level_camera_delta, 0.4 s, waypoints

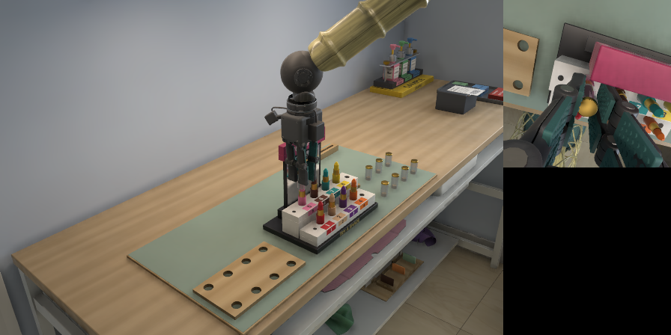R 90 499 974, 0 100 0, 69 0 73, 16. Base. Camera 1519, -2 44 90, 100 5 0

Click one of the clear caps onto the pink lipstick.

R500513500500500500484 B500500500
